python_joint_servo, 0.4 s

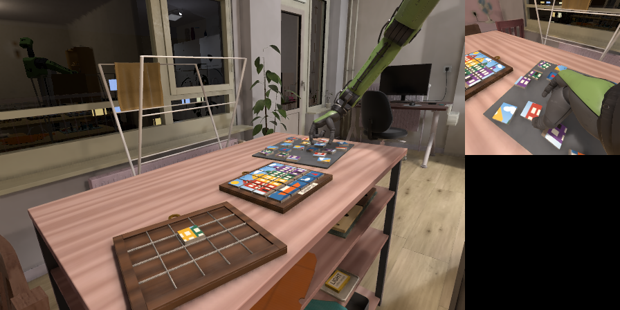R joints -47 56 57 33 102, 167 -564 63, 24 43 -87, 81 -58 -7, 34, tips 14 13 124, 15 80 125, 6 44 74, -10 40 66. Torso joints 932. Base. Camera 696 399 335, -15 -95 -29, -98 18 -5
arm.servo_j([-0.823, 0.975, 0.998, 0.572, 1.784])
arm.gripper.move(0.034)
arm.move_thumb(0.014, 0.013, 0.124)
arm.move_index(0.015, 0.080, 0.125)
arm.move_middle(0.006, 0.044, 0.074)
arm.move_ring(-0.010, 0.040, 0.066)
torso.move(0.932)
base.move(0.000, 0.000, 0.000)

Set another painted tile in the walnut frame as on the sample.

arm.servo_j([-0.795, 0.934, 1.033, 0.517, 1.752])
arm.gripper.move(0.035)
arm.move_thumb(0.014, 0.012, 0.124)
arm.move_index(0.015, 0.081, 0.125)
